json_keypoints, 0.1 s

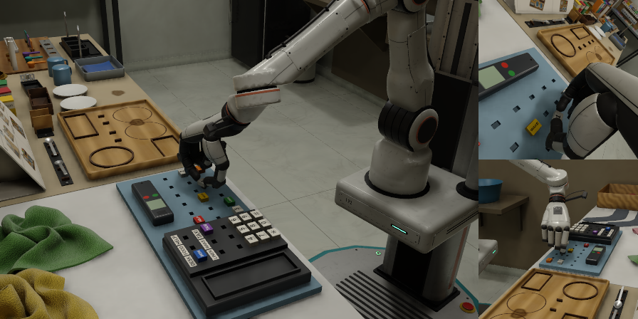R 574 -179 30, 0 0 -100, 12 -99 0, 5, tips 24 47 155, 25 85 157, 9 62 105, -14 57 94, -30 56 85. Camera 1193 679 655, -57 -67 -47, -77 64 2
{"arm": {"points": [573.5, -179.0, 150.3, 572.2, -166.2, 30.4, 575.3, -191.3, 30.3], "thumb": [24.2, 46.8, 155.2], "index": [25.1, 85.0, 157.3], "middle": [9.3, 61.6, 105.0], "ring": [-13.7, 56.6, 93.6], "little": [-30.0, 55.7, 84.7]}}

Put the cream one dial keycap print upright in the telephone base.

{"arm": {"points": [573.6, -178.9, 149.7, 572.5, -168.8, 29.7, 575.0, -188.6, 29.7], "thumb": [25.2, 50.8, 152.2], "index": [26.1, 80.0, 154.2], "middle": [9.3, 60.6, 100.0], "ring": [-13.7, 56.6, 89.6], "little": [-29.0, 55.6, 80.7]}}
